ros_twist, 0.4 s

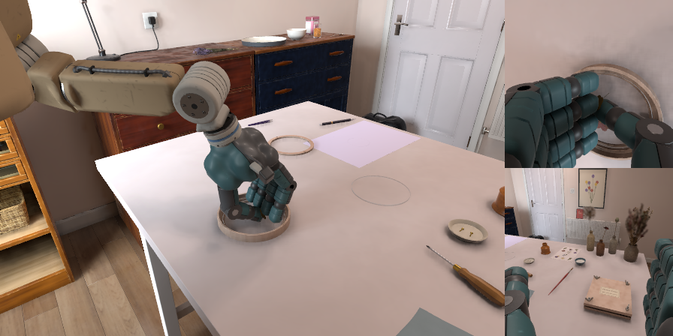R 688 -199 296, 50 86 -7, 87 -50 3, 156, tips 0 -96 181, 43 93 184, 14 93 184, -14 93 184, -43 93 184. L 271 443 40, 30 25 -92, -70 -61 -39, 0, tips 0 20 180, 43 1 175, 14 1 175, -14 1 175, -43 1 175. Camera 350 -106 422, -15 87 -47, 99 16 -4

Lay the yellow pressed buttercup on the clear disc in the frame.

right_twist: {linear: {x: 0.000, y: 0.000, z: 0.000}, angular: {x: 0.00, y: 0.00, z: 0.00}}
right_gripper: {position: 0.156}
right_thumb: {thumb_x: 0.000, thumb_y: 0.000, thumb_z: 0.000}
right_index: {index_x: 0.000, index_y: 0.000, index_z: 0.000}
right_middle: {middle_x: 0.000, middle_y: 0.000, middle_z: 0.000}
right_ring: {ring_x: 0.000, ring_y: 0.000, ring_z: 0.000}
right_little: {little_x: 0.000, little_y: 0.000, little_z: 0.000}
left_twist: {linear: {x: 0.000, y: 0.000, z: 0.000}, angular: {x: 0.00, y: 0.00, z: 0.00}}
left_gripper: {position: 0.015}
left_thumb: {thumb_x: 0.000, thumb_y: 0.009, thumb_z: 0.002}
left_index: {index_x: 0.000, index_y: -0.058, index_z: 0.018}
left_middle: {middle_x: 0.000, middle_y: -0.058, middle_z: 0.018}
left_ring: {ring_x: 0.000, ring_y: -0.058, ring_z: 0.018}
left_little: {little_x: 0.000, little_y: -0.058, little_z: 0.018}
